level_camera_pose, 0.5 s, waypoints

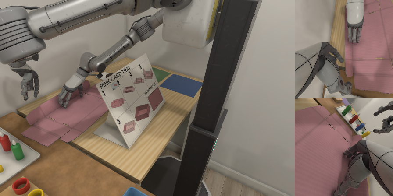R -355 610 882, -19 98 8, -53 -4 -85, 104, tips 9 -10 133, 25 112 135, 7 112 135, -11 113 131. L -464 483 711, 5 91 -42, 10 -42 -90, 42, tips 12 -11 131, 16 -91 132, 7 -47 80, -11 -44 71. Base. Camera 630, 4 54 84, 100 -7 0
R411652471481598508447496415104t500500500i500500500m500500500r500500500 L384621428505591458510458410042t500500500i500500500m500500500r500500500 B500500500

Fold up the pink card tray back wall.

R404653474475596511442494419104
